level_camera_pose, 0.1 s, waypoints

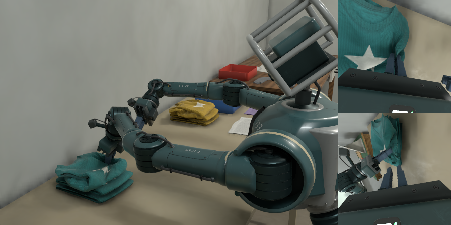R -125 537 1442, -38 64 -67, 20 77 61, 14. L -206 600 1356, -24 89 39, 51 -23 83, 5. Base. Camera 676, 0 30 95, 100 0 0
R469634611462564433520577561014 L448650589476589539551477583005 B500500500

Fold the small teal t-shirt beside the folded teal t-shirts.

L448650589476589540551477583016
